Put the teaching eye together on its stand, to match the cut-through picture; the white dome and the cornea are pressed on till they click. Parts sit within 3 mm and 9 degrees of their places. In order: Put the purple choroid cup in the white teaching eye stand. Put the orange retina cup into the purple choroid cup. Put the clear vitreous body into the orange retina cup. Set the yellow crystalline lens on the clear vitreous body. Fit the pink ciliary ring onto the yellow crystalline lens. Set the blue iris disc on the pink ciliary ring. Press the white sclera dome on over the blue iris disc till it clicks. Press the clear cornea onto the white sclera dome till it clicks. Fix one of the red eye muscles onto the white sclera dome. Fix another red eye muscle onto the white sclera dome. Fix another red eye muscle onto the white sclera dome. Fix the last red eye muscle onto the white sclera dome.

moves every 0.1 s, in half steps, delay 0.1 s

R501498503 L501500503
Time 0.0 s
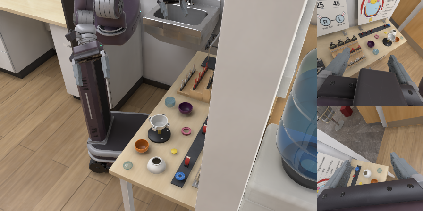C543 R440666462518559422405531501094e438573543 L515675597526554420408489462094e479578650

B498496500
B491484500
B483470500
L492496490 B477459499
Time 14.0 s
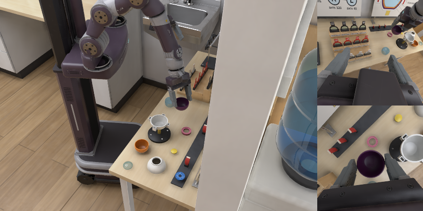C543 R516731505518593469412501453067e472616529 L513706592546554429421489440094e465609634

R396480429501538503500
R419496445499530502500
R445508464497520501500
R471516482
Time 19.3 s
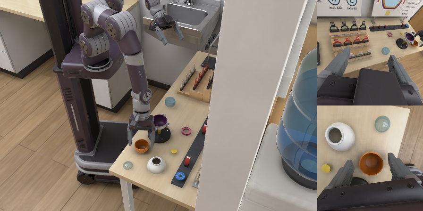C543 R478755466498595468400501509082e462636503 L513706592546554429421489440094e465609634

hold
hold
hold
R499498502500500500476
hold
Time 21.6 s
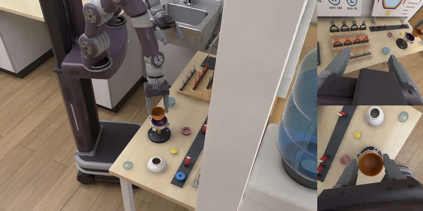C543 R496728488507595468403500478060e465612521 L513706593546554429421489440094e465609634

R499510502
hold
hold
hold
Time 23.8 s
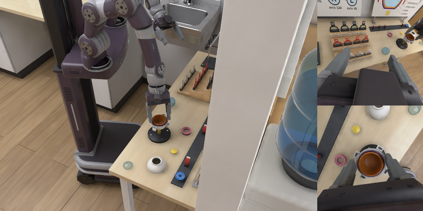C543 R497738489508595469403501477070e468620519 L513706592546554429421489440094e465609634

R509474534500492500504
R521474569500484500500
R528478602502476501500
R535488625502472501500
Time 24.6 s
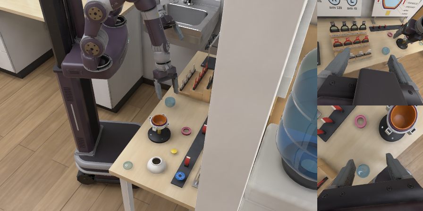C543 R508736529517595472415499447074e472618544 L513706593546554429421489440094e465609634

R517558564503484499500
R507550530
R501534510
R499518502
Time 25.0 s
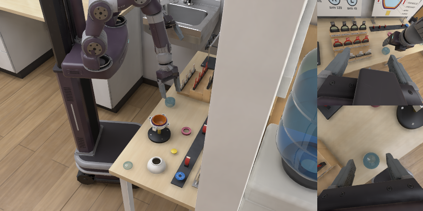C543 R510746537518595474419500441074e477627549 L513706593546554429421489440094e465609634

hold
hold
hold
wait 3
R498498499
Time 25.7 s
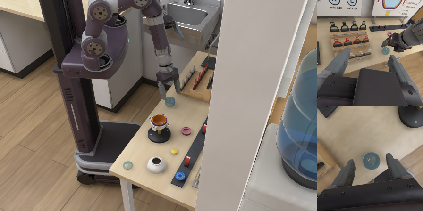C543 R510747537519595474419500441074e477628549 L513706593546554429421489440094e465609634

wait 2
R498510499502500501500
R498522499
R498532499
R497532501
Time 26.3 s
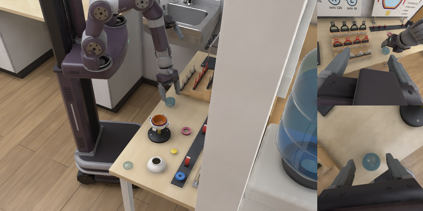C543 R510750537518595475419500441074e478629549 L513706593546554429421489440094e465609634

R497526501
R497518501
hold
hold
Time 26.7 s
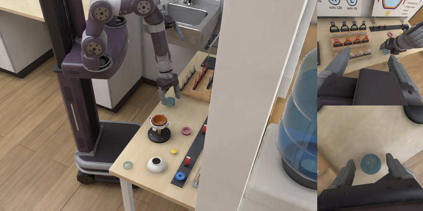C543 R510756537518595475419500441074e479635549 L513706593546554429421489440094e465609634

R500498500
R500498500500498500475
hold
R497498501500500500500
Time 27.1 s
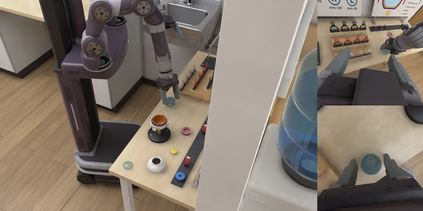C543 R510756537518595475419500441052e479635549 L513706593546554429421489440094e465609634

hold
hold
R498500499500500500496
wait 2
R498488499
R498476499
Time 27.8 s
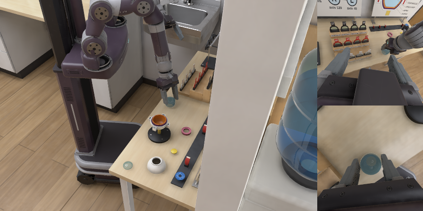C543 R510755537518595475419500441052e479635549 L513706593546554429421489440094e465609634

R497458493500502500500
R493446481500508500500
R485434456500516500500
R478428430500526500500
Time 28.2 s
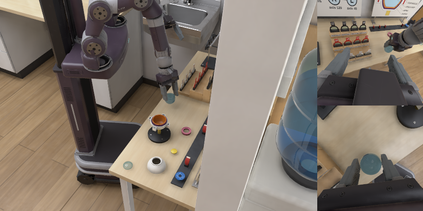C543 R509745533517595475416500445052e476625546 L513706593546554429421489440094e465609634

R470432411500534500500
R466440399499538502500
R466446392499540502500
R465454389497540501500
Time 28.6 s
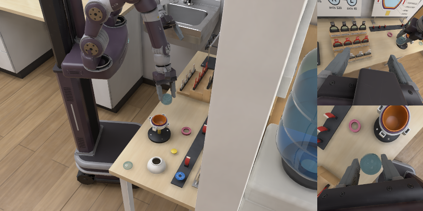C543 R504732513510596472405501468052e470614534 L513706592546554429421489440094e465609634

R464462391497540501500
R464472398497538501500
R472486419499530502500
R481500443497520501500
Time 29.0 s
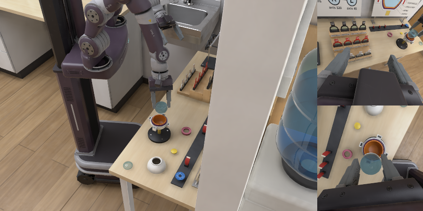C543 R497727492503596471400501493052e466611523 L513706592546554429421489440094e465609634

R490510470497510501500
R496516491
R498512499
R499504502
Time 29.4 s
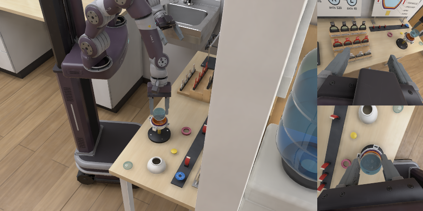C543 R496730488501595469400500498052e467614521 L513706592546554429421489440094e465609634

hold
hold
R497502501
R496510502
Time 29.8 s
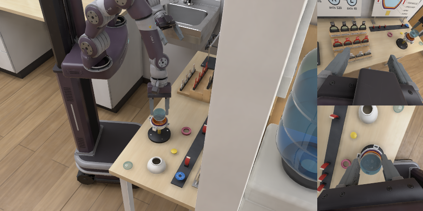C543 R496730488501595469400500497052e468614521 L513706592546554429421489440094e465609634

R496520502
R497524501
R499528502
R499528502
